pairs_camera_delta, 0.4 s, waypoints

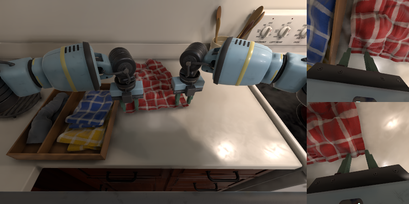R 126 -2 569, 0 67 75, 99 -12 10, 41. L -94 23 548, -1 67 74, 99 -8 8, 40. Base. Head 0 49. Camera 1373, 0 -66 -75

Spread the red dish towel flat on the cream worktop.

R: position x=+0 y=+13 z=+16 rotation rx=+0.3 ry=+0.1 rz=+0.2 | L: position x=+1 y=+14 z=+16 rotation rx=+0.3 ry=+0.1 rz=-0.1 | base forward=+0 left=+0 turn_left=+0.0
